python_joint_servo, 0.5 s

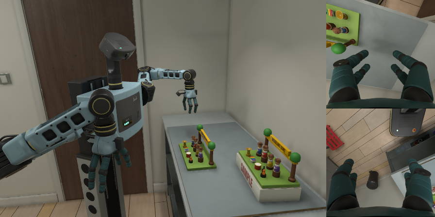R joints 118 101 -87 134 -71 115 127, 279 -370 270, 0 0 -100, 0 100 0, 112, tips 19 -66 131, 19 66 131, -19 66 131, -19 -66 131. L joints 72 126 -67 128 103 -89 -43, 248 479 202, 1 0 -100, -69 73 -1, 51, tips 18 34 131, 19 -34 131, -19 -33 131, -19 33 131. Torso joints 675. Base. Camera 675 -825 652, -41 86 -30, 91 41 -5
right.servo_j([2.060, 1.771, -1.519, 2.342, -1.247, 2.014, 2.213])
right.gripper.move(0.112)
right.move_thumb(0.019, -0.066, 0.131)
right.move_index(0.019, 0.066, 0.131)
right.move_middle(-0.019, 0.066, 0.131)
right.move_ring(-0.019, -0.066, 0.131)
left.servo_j([1.252, 2.199, -1.172, 2.232, 1.804, -1.554, -0.743])
left.gripper.move(0.051)
left.move_thumb(0.018, 0.034, 0.131)
left.move_index(0.019, -0.034, 0.131)
left.move_middle(-0.019, -0.033, 0.131)
left.move_ring(-0.019, 0.033, 0.131)
torso.move(0.675)
base.move(0.000, 0.000, 0.000)

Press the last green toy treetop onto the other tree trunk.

right.servo_j([2.060, 1.772, -1.519, 2.343, -1.249, 2.013, 2.213])
left.servo_j([1.329, 2.392, -1.257, 2.184, 1.798, -1.584, -1.365])
left.move_thumb(0.018, 0.033, 0.131)
left.move_index(0.019, -0.033, 0.131)
left.move_ring(-0.019, 0.032, 0.131)
